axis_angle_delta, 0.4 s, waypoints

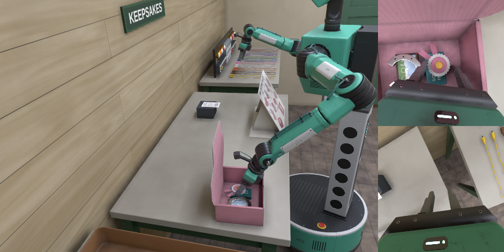R 698 -289 271, 28 2 -96, 8 -100 1, 34. L 164 723 36, 45 9 -89, 17 -98 -1, 71. Base. Camera -300 1610 861, 56 -69 -46, -80 -59 -8

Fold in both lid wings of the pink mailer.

right position: 0.0 0.1 0.0
left position: 0.1 -0.6 7.5; rotation: -0.50 0.18 -0.85 0.9; gripper: 7.2
base: 0.0 0.0 0.0
